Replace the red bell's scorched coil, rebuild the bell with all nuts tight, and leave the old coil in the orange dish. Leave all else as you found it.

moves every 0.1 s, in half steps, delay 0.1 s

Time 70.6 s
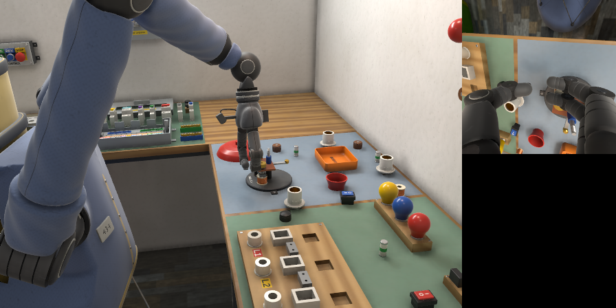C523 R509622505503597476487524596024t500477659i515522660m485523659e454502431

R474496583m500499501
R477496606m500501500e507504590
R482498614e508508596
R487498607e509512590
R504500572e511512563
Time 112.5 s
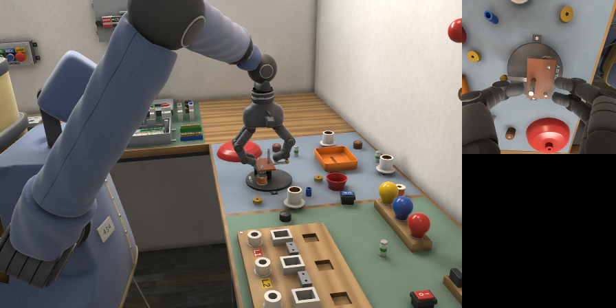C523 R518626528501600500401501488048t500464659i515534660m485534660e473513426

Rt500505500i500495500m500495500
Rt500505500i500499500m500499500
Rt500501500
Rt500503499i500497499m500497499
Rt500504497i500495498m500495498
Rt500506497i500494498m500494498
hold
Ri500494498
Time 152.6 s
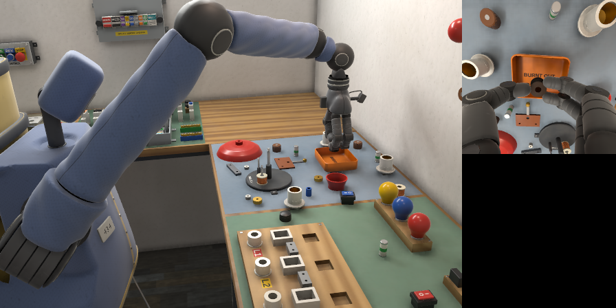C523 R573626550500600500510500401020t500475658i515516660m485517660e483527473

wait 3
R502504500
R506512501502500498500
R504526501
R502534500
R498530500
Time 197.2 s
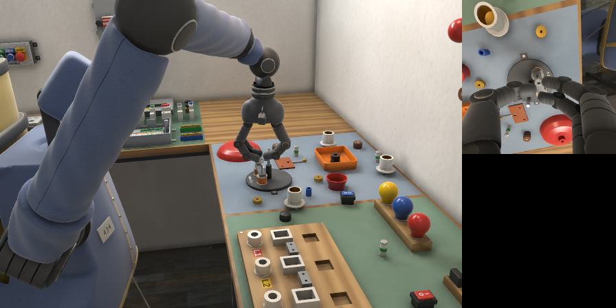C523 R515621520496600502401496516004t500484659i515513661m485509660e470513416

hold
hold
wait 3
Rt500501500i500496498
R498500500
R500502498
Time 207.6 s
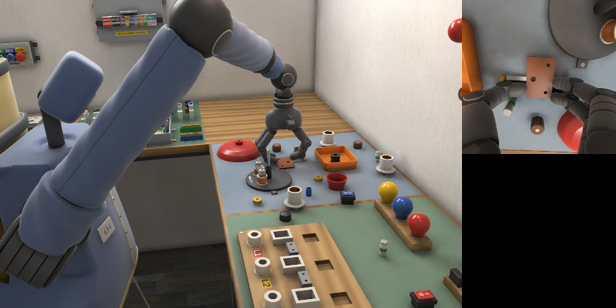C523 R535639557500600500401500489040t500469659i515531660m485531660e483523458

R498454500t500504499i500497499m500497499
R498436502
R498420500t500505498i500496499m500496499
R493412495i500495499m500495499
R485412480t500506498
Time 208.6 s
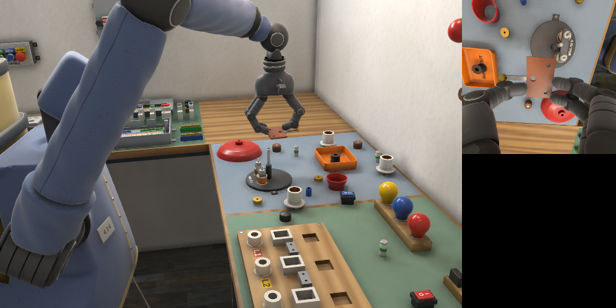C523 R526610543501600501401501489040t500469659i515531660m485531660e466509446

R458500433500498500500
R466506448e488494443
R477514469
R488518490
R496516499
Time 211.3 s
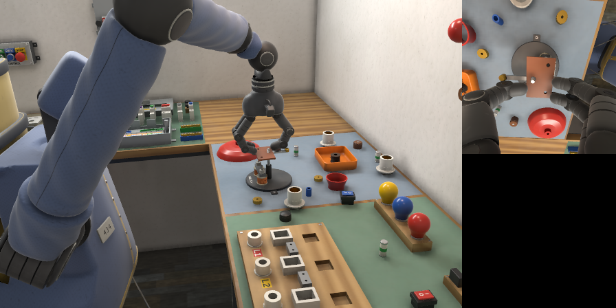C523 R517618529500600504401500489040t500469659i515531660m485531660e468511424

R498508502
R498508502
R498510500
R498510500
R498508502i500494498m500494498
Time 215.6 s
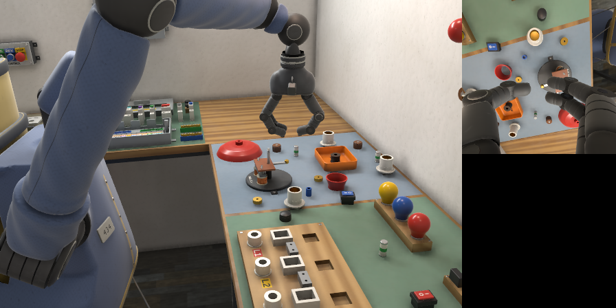C523 R536601512500600502403499524025t500475659i515523660m485522660e462507422

R547536461496526499500t500501500i500499500m500499500
R532562471498516498500t500504499i500498499m500498499
R516586486t500501500i500501500m500501500
R503594495498502500500
R496586503i500501501e544534485
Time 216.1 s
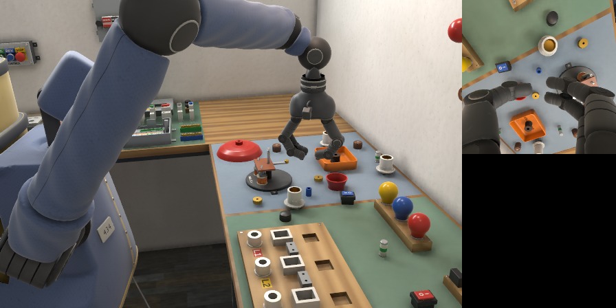C523 R546616504500600500408499540022t500477658i515521659m485521660e471514418

R497570505e534528487
R496548503e527522488
R498534500e519518491
R498518500
hold
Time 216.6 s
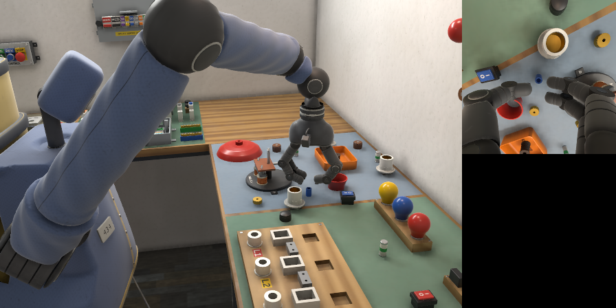C523 R546632504499600500408500540023t500476658i515522660m485522660e479520415

R498498502
hold
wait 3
R498506502
R499514504500498498500
R499522504
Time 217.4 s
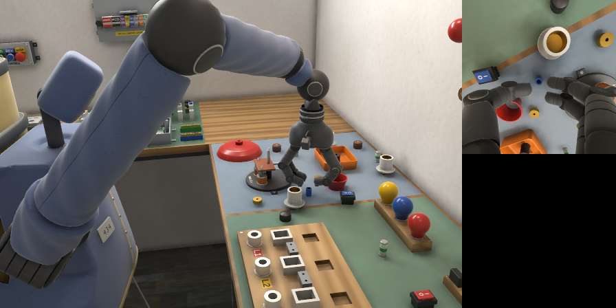C523 R546633504500600500408500540023t500476658i515522660m485522660e480521415

R498526502
R498520500
R498510500
R498502502
hold
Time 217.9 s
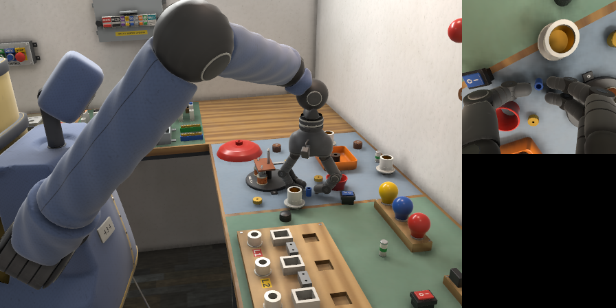C523 R546638504500600500408500539023t500476658i515522660m485522660e483523414

hold
Rt500505500i500495499m500496500
Ri500495499
Rt500505500i500495500m500495500
Rt500503500i500495500m500495500
Rt500503500i500496500m500496500
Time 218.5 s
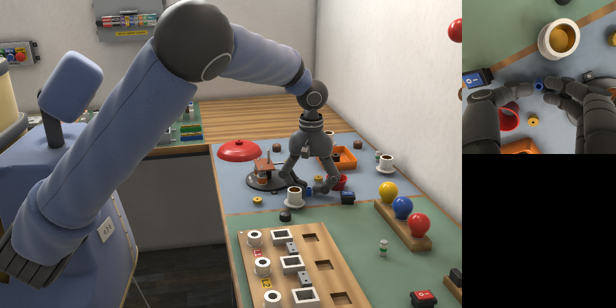C523 R546638504500600500408500539015t500481658i515518660m485518660e483523414

Rt500503500i500495500m500495500
Rt500503500i500495500m500495500
Rt500498500i500501500
Ri500501500m500495500
Rm500495501
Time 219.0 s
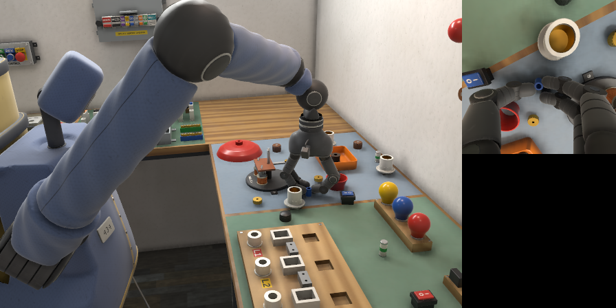C523 R546638504500600500408500539007t500483659i515514661m485511660e483523414

Rt500502499i500498499m500501500
hold
Rt500503499i500497499m500502499
Rt500502500
hold
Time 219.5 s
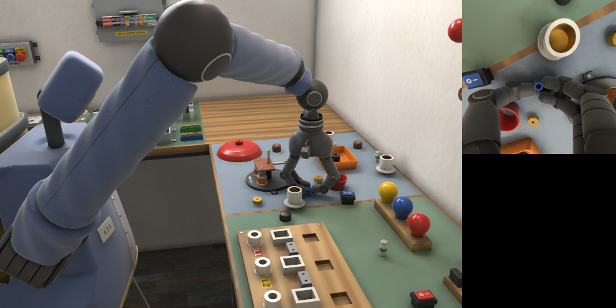C523 R546638504500600500408500539007t500483658i515514660m485510660e483523414

hold
R498496502
R498490502
R498482502
R498470500
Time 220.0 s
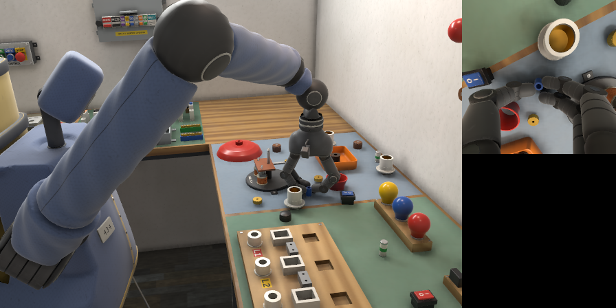C523 R546638504500600500408500539006t500484659i515514660m485510660e483523414

R498454502
R498436502e473476508
R497420505e464468513
R491410507500502500500e458464518
R479414519e459466524
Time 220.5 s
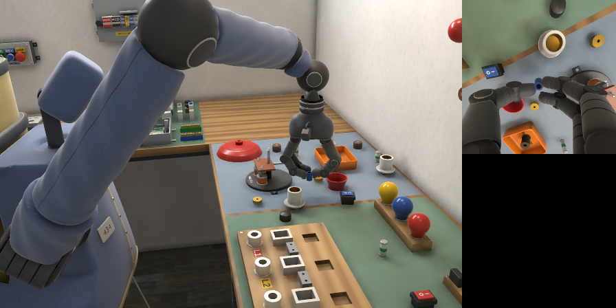C523 R546624504501600500408500539006t500484659i515514660m485510660e476518416

R464424533
R449448550498502500500
R436470562
R431488565500504500500
R433496564
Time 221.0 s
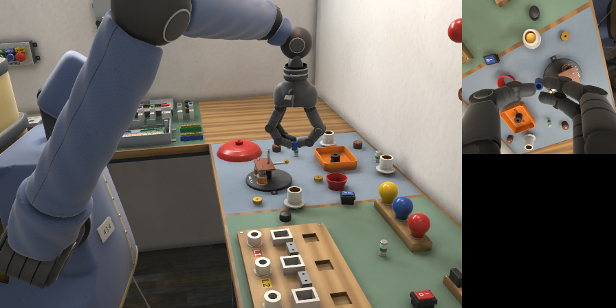C523 R535608514501600500409501541006t500484659i515514660m485510660e467510422

R441502555500502500500e501498520
R452506545e503500518
R470512529500502502500e511506508
R486520514
R495516505
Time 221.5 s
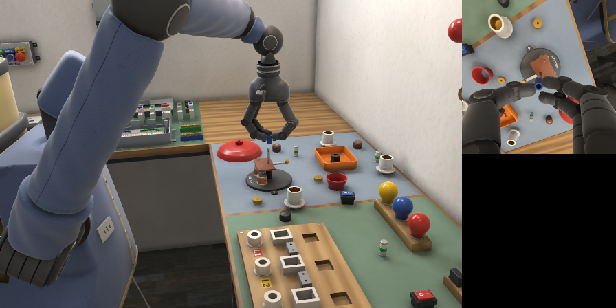C523 R522609527501600499410501543006t500484659i515514660m485510660e467510427

R496506503
R498500502
hold
hold
hold
hold
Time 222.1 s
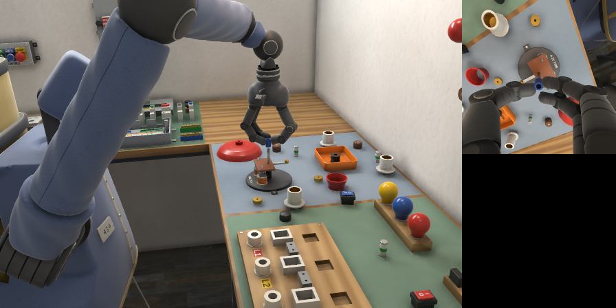C523 R521612527500600500410500543006t500484659i515514660m485510660e469511427

hold
R498500502502500500500
hold
R500500500
R498502502
R498502502
R498502502
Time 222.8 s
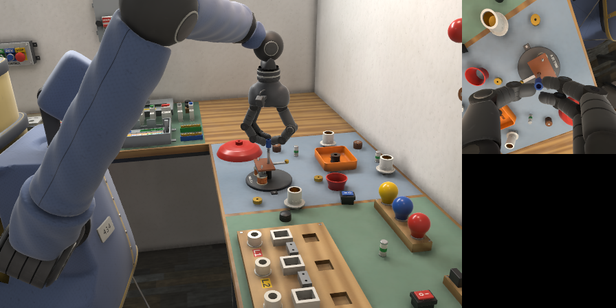C523 R521612527500600501410500543006t500484659i515514660m485510660e470512425

R498502500
R498504500
R498506502
R498508502
R498510502
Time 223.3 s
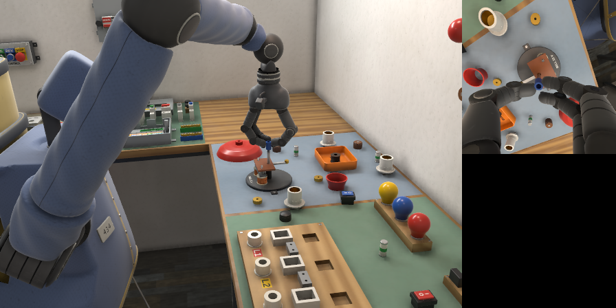C523 R521614527500600501410500543006t500484659i515514660m485510660e471512425

R498510502
R498508502
R498508502
R498510500
R498510500
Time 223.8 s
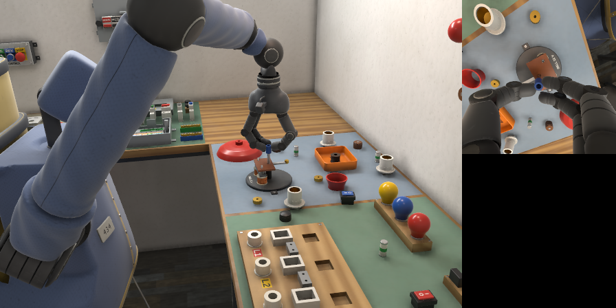C523 R521617527500600501410500543006t500484659i515514660m485510660e473514425

R498510502
R498508502
R498508502
R498508502
R498510502
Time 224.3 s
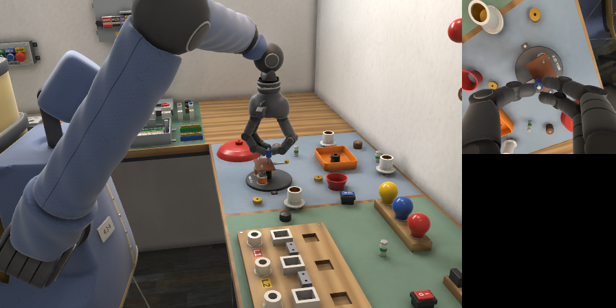C523 R522620527500600501410500543006t500484659i515514660m485510660e475515424

R498510502
R498508502
R498508502
R498508500
R498508500
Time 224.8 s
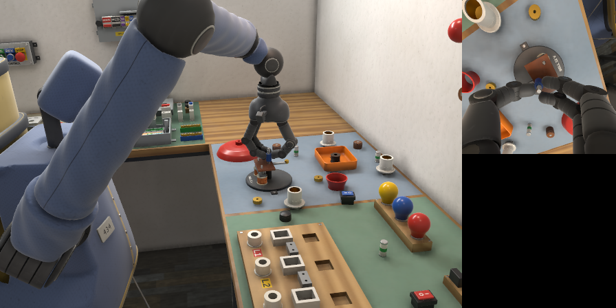C523 R522623527500600501410500543006t500484659i515514660m485510660e476516424

R498506502e501500504
Re499500504
R498500502
R498502500
R498500500
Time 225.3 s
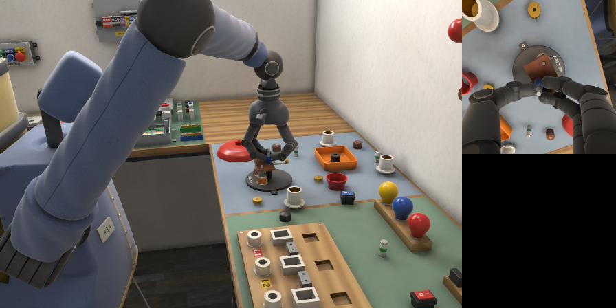C523 R521624527500600501410500543006t500484659i515514660m485510660e476516424

hold
hold
Ri500499500
R498496502t500500499i500499500
Rt500498500i500502500m500502500
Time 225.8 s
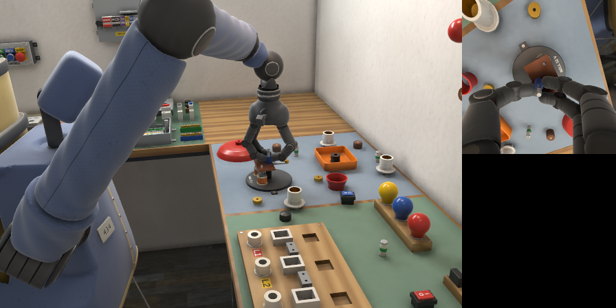C523 R521625527500600501410500543006t500484659i515514660m485510660e477517424

R498494502t500497500i500503500m500503500
R498490500t500496500i500505500m500505500
R498480500t500494500i500507500m500510500
R498462502t500496500
R498440502
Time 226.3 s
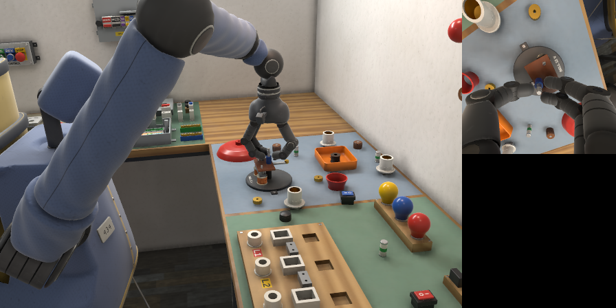C523 R521622527500600501410500543015t500479659i515518660m485515659e475516424

R496414501
R493404493500494500500t500498500i500502500m500503501e443460510
R487428467498474500500t500495500i500505500m500505501e438462489
R479464438498452500500e443472458
R474488417500438500500e446480435
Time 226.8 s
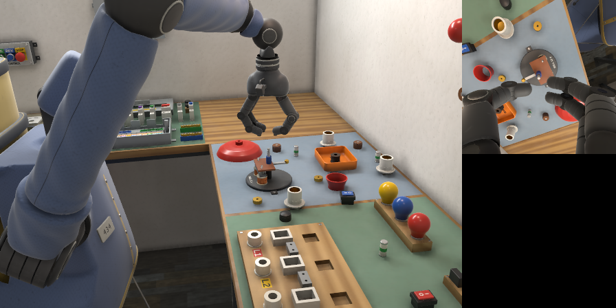C523 R520603524500600501407500536025t500475658i515523660m485523660e463507424

R471496409498432500500m500502500
R467498410498432500500e459494423
R468504416498436500500e478508418
R478534434498450500500
R486564460498468500500
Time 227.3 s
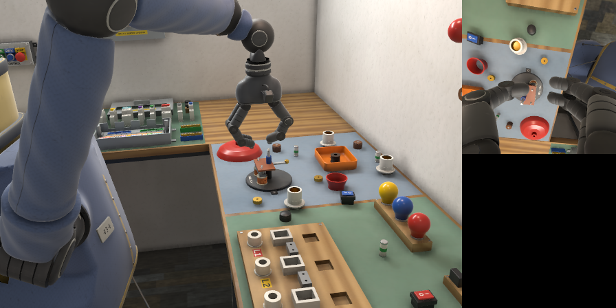C523 R513602501501600500403501477032t500472658i515527660m485526660e451505403

R494590485498486500500
R497598496e554534484
R498590502e549532493
R496574503500500500500e542528496
R496552501
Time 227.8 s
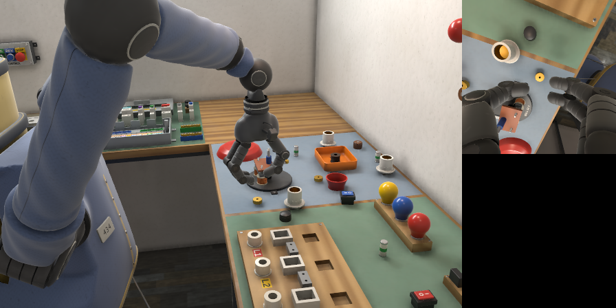C523 R511625495501600500407500463033t500472658i515527660m485527660e460512396

R498534500
R498518500
R498508502
hold
hold
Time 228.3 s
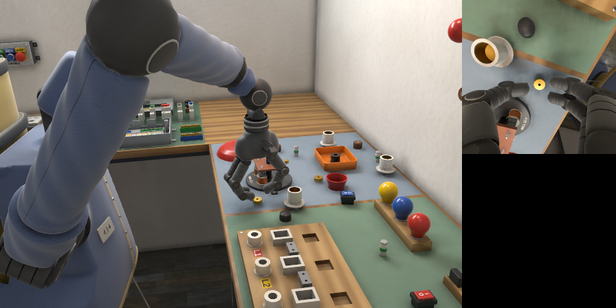C523 R511634495500600500407500463033t500472658i515527660m485527660e466516396

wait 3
R498506502
R499514504
R498522502
R498524502
R496520501
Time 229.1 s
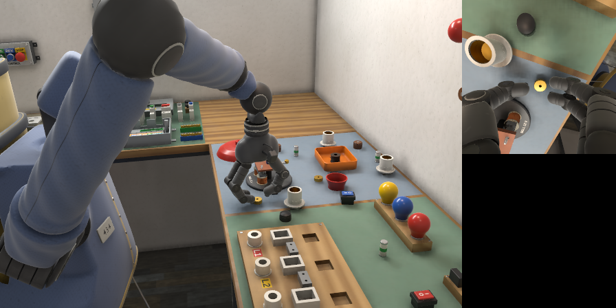C523 R511637495500600500407500463033t500472658i515527660m485527660e468517396

R498512502
hold
hold
Rt500505500i500495500m500496500
R498498500t500506500m500495500
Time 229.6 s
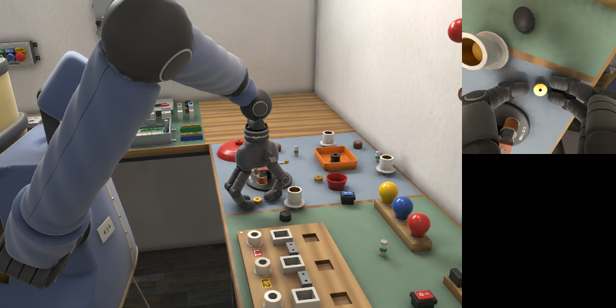C523 R511640495500600500407500463032t500472658i515527660m485527660e470518396

Ri500495500m500495500
Rt500503500i500495500m500495500
Rt500502500i500495500m500495500
Rt500502500i500495500m500495500
Rt500503500i500495500m500495500
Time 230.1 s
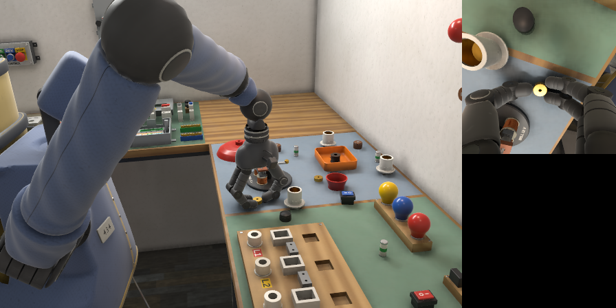C523 R511640495500600500407500463019t500478659i515519660m485519660e470519396

Rt500504500i500495500m500495500
Rt500499500i500494500m500500499
Rt500501499i500499499m500499499
Rt500503498i500498498m500497498
Rt500506497m500495498
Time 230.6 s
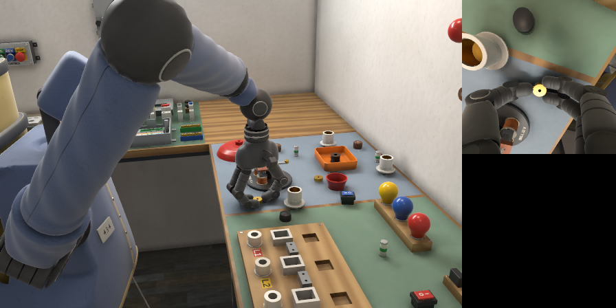C523 R511640495500600500407500463015t500479659i515514661m485517660e470518396

Rt500504498m500496499
Rt500504499i500497499m500495499
Rt500504499
Rm500495498
Rt500504498
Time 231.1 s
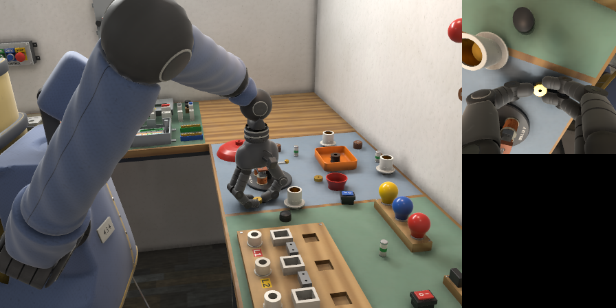C523 R511640495500600500407500463012t500481658i515514660m485516660e470518396

hold
R498496502
R498492502e494494503
R498482502
R498468502
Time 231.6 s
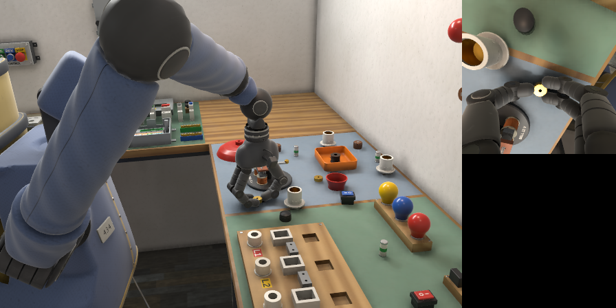C523 R511639495500600500407500463012t500481658i515514660m485516660e469518396

R498452502
R498434500
R498418502e456472502
R497406507e449466511
R499408522498502500500e459468526
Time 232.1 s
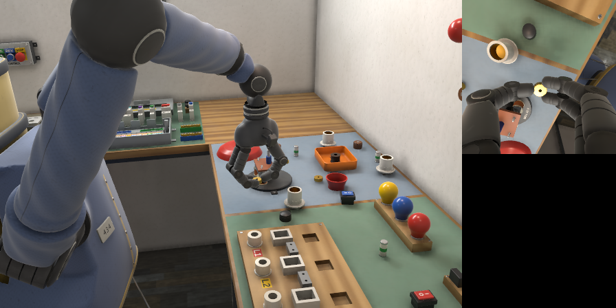C523 R511623495501600500407501463012t500481658i515514660m485516660e461513396

R502420542498508502500t500505497i500497498m500495497e476474544
R508450570498514502500i500496498m500494497e503484564
R509478590498518502500e527494577
R508494598498520500500t500505498e538502583
R508500598500520500500e540508581
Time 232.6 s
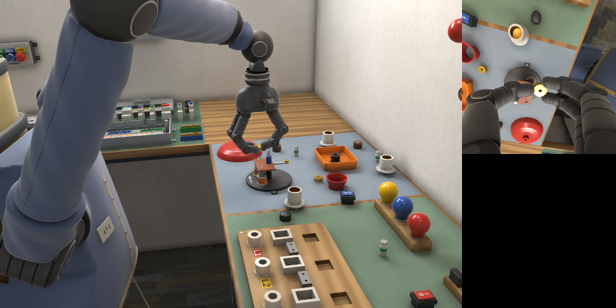C523 R513609511499600499404499473011t500481658i515514660m485515660e457507410

R508510594500520500500e541514575
R506524584500520502500e546520566
R504540558e546524540
R502550526502504500500e542526510
R499546506
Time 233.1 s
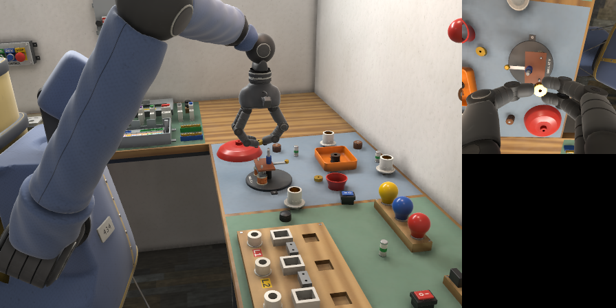C523 R515616531497600498401497488011t500481658i515514660m485515660e468510429

R496532501
R498516502
R498506502
R498502502
hold
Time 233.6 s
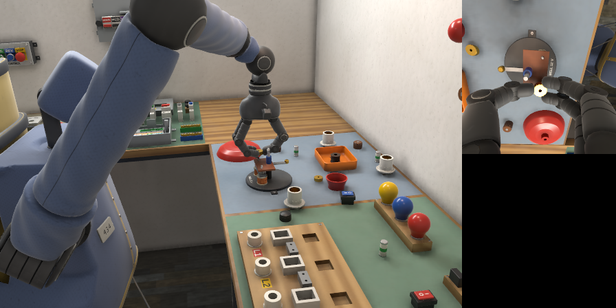C523 R515622531498600499401498488011t500481658i515514660m485515660e473514428

hold
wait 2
R498498500
R496500499500500502500
hold
R498502500500500502500
